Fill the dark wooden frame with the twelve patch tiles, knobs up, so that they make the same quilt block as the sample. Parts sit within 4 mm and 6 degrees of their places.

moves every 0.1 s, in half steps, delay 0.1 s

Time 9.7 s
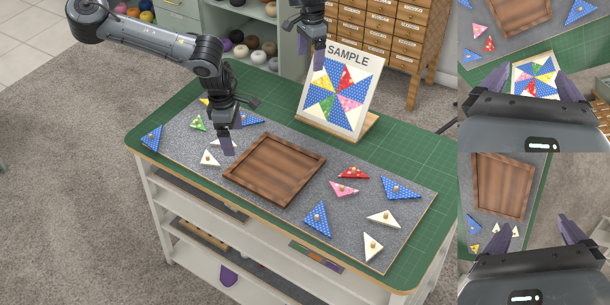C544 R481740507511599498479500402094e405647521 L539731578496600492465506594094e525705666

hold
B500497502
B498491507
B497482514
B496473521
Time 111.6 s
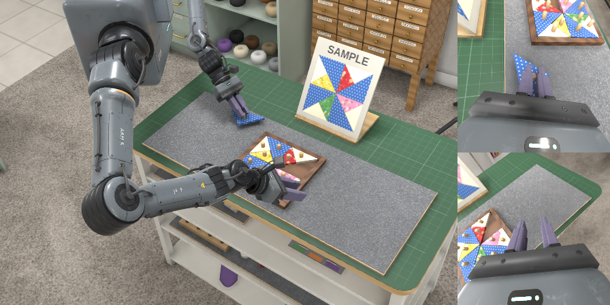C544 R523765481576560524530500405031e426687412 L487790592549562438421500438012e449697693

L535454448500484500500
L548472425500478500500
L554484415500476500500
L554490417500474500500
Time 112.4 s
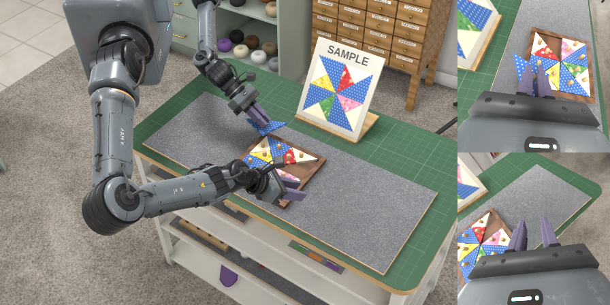C544 R523765481576560524530500405031e426687412 L506779564565562455444499417012e460722671

L553504419501476498500
L553506419500476500500
L552508420500474500500
L551514422500474500500e532522372
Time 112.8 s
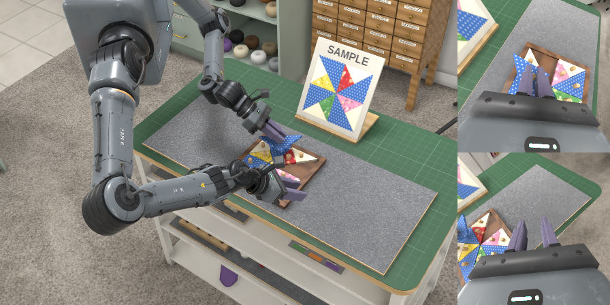C544 R523765481576560524530500405031e426687412 L518780545572562469460499408012e466736645

L545522430500480500500e534506392
L536530446500484500500e516502417
L519534473e496506452
L503532493500498500500
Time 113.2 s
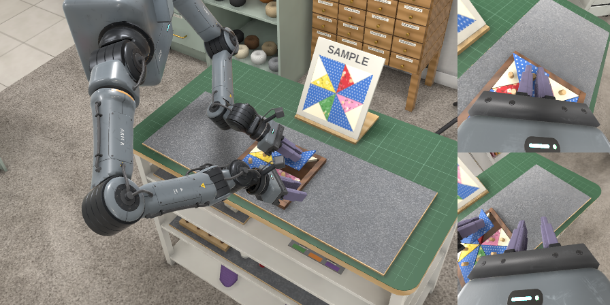C544 R523765481576560524530500405031e426687412 L528784530577561481476499403012e472739621

L498520504
hold
hold
hold
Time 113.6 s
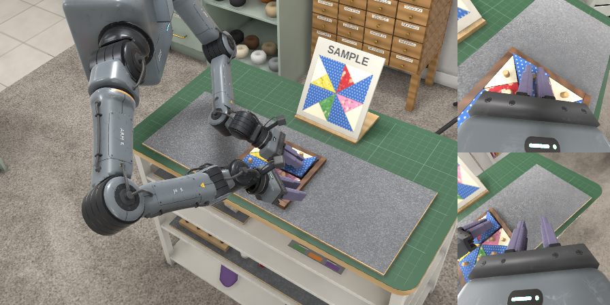C544 R523765481576560524530500405031e426687412 L529789529577561482477500403012e470740620

L498504499502504501500
L498508499502508501500
L498510499
L500510500
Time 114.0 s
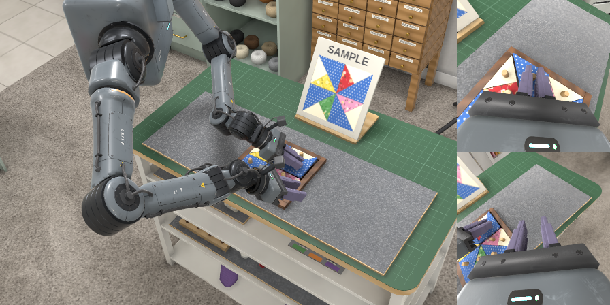C544 R523765481576560524530500405031e426687412 L528790529576562480474500403012e470740621

L501510498
L500510500
hold
hold
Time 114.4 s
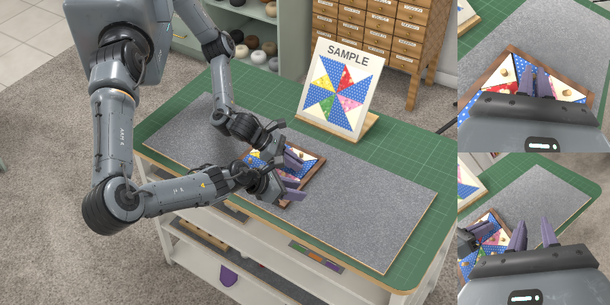C544 R523765481576560524530500405031e426687412 L528792529576562479474500404012e469740621

hold
hold
L500500500500500500512
hold
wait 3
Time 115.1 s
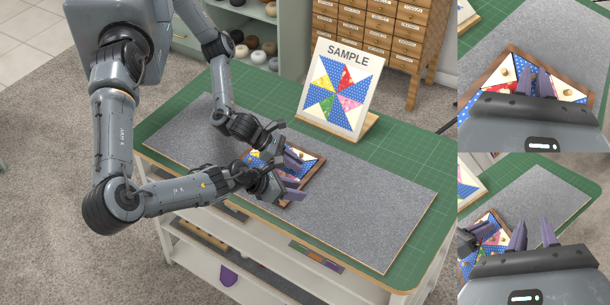C544 R523765481576560524530500405031e426687412 L528792529576562479474500404023e469740621

hold
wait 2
L500480500500500500505
L497458501500502500511
L492440503500510500500
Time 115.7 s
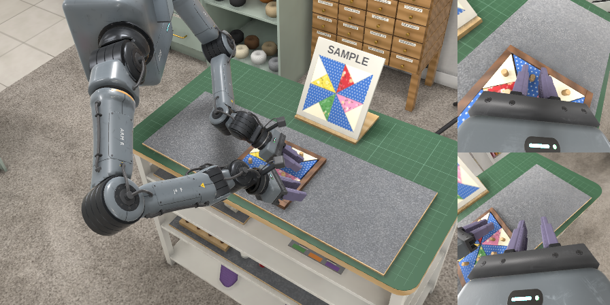C544 R523765481576560524530500405031e426687412 L528789529576562479473500404024e469740621

L483430503500518500517
L478436505500526500500
L472446505500534500505
L467458505500536500500
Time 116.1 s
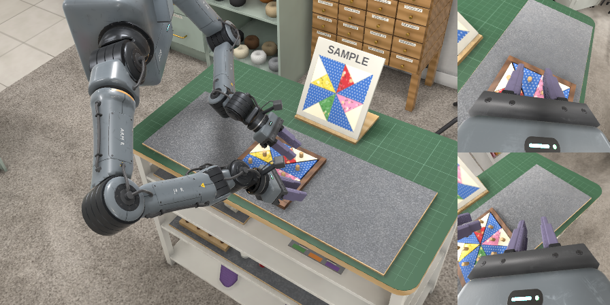C544 R523765481576560524530500405031e426687412 L524775530571562467458500409046e473737630

L464466507500536500500
L459472508500536500500e467492568
L451476511499536502500
L441482515499532502500
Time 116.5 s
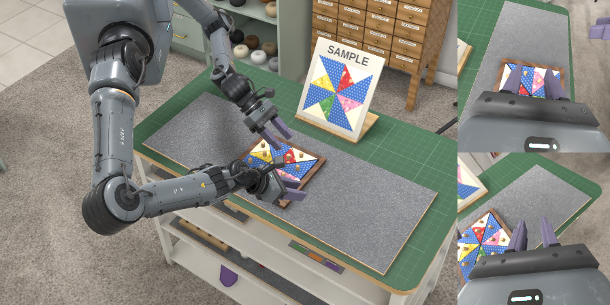C544 R523765481576560524530500405031e426687412 L515767531560562450435501424046e468734646

L435486517500526500500
L443492514500518500500
L458498509
L479500503
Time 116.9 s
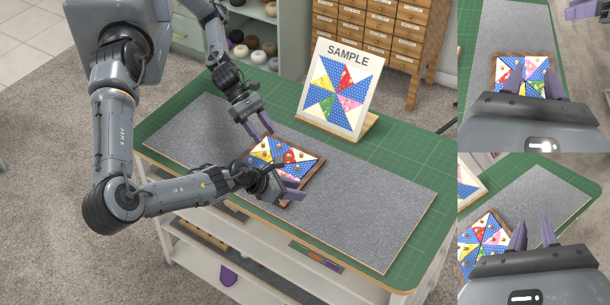C544 R523765481576560524530500405031e426687412 L503765535551562440423501436046e464731657

L494500499498502499500
hold
hold
hold
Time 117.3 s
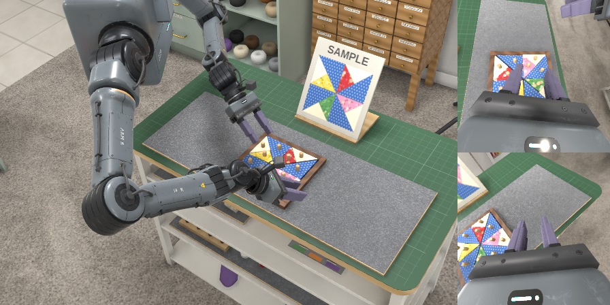C544 R523765481576560524530500405031e426687412 L501765535550562439423500436046e463731658

hold
hold
hold
hold
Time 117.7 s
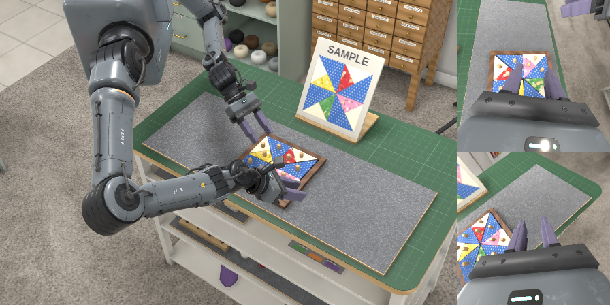C544 R523765481576560524530500405031e426687412 L501765535550562439423500436046e463731658

hold
hold
hold
hold
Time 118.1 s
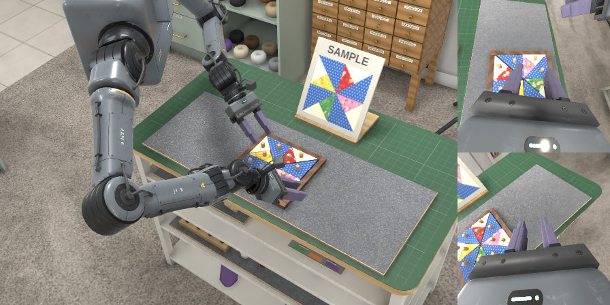C544 R523765481576560524530500405031e426687412 L501765535550562439423500436046e463731658

done
